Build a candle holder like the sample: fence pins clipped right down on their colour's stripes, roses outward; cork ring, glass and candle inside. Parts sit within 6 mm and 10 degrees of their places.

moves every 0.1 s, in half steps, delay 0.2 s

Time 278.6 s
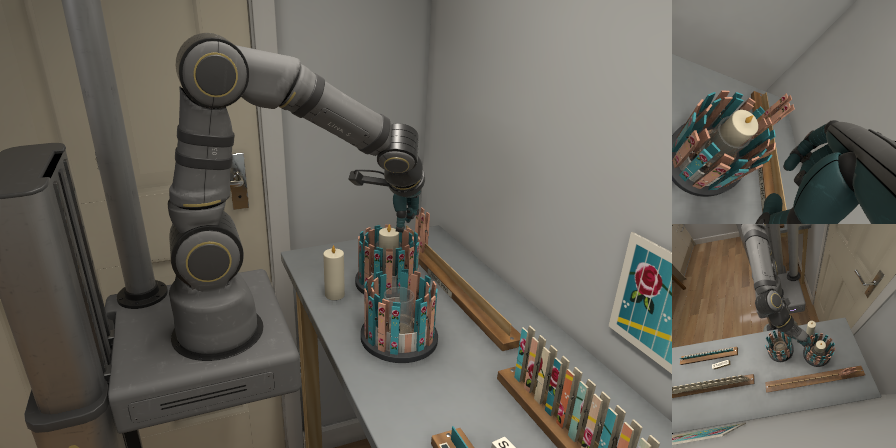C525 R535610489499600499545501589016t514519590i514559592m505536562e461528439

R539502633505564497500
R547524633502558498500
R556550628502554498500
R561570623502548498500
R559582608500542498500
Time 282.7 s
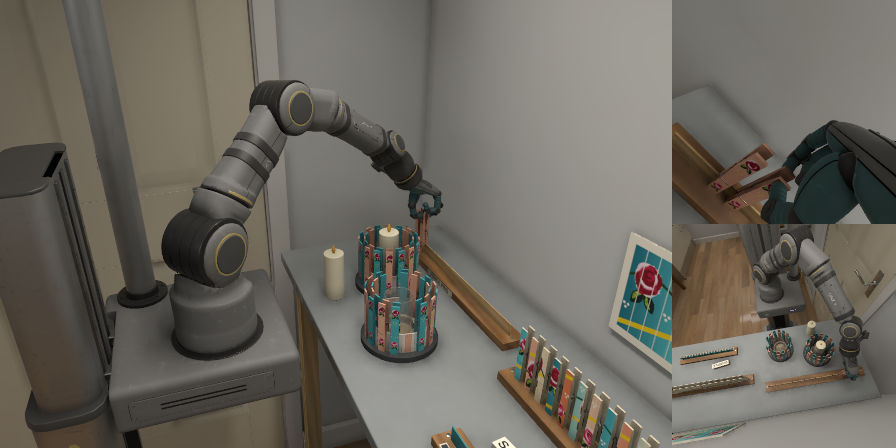C525 R553631539500600500595500531002t515529590i515552591m505536559e481550477

Rt501512494i502489494
hold
Rm500500498
hold
hold
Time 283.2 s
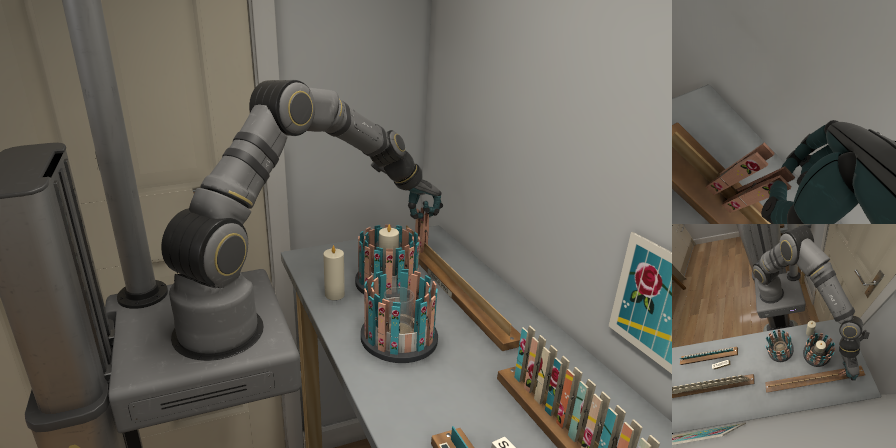C525 R553631539500600500595500531001t515530590i515552591m505536556e481549477

Rm500501498
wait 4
Ri502488494
hold
Rt502512493
hold
Ri503488493
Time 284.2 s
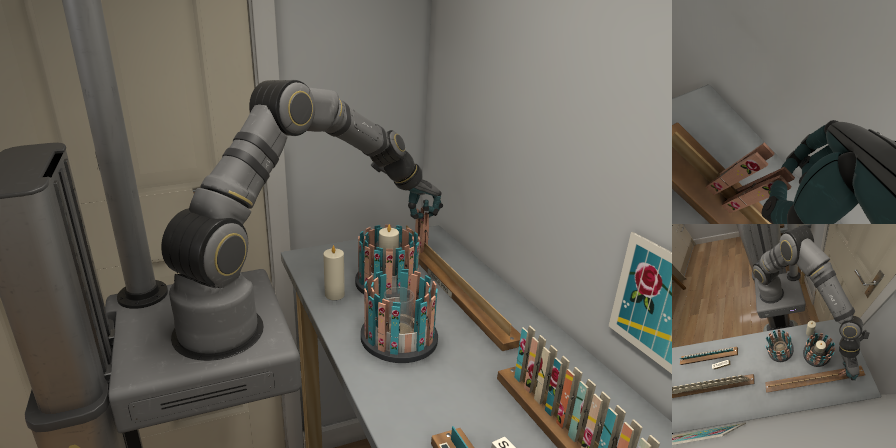C525 R553631539500600500595500531001t515530590i515552591m505538553e481549477

hold
hold
hold
hold
hold
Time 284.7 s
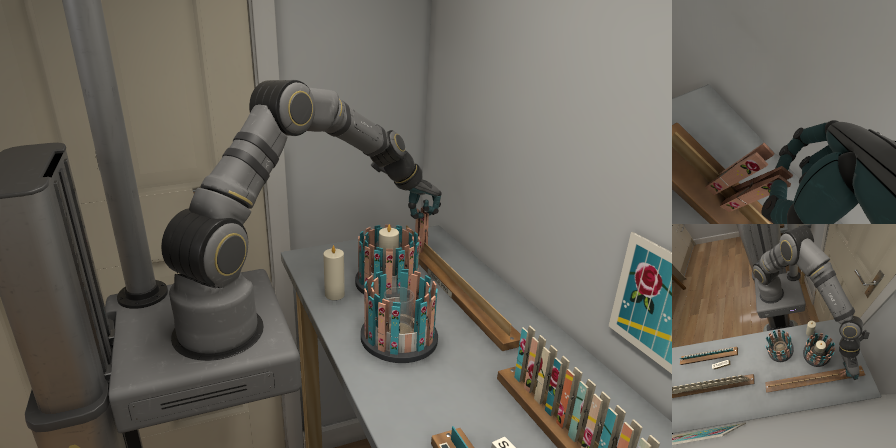C525 R553631539500600500595500531000t515531590i520550591m505538553e481549477

hold
hold
R500484500
R500464498
R502434498t503512494i497488493
R503416494
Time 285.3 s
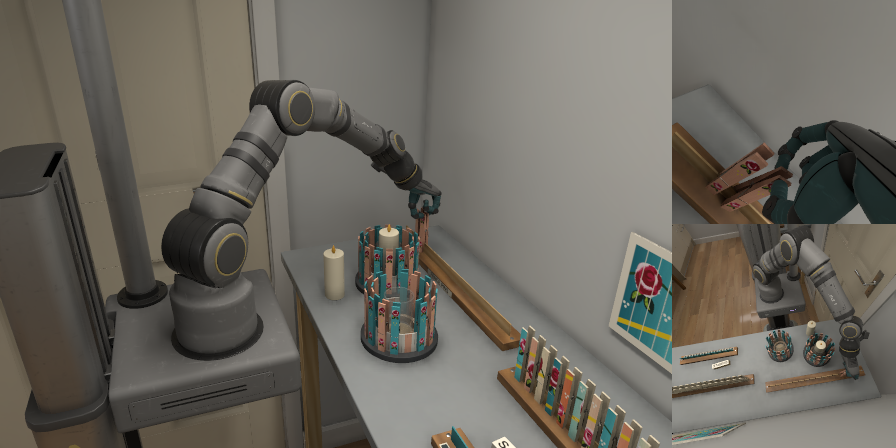C525 R553631539500600500595500531000t515531590i521550591m505538553e481549476

R506416481500510500500
R507428463500520502500
R510446445500530502500
R514458435500538500500t504513493i496488492
R517466420500552500500
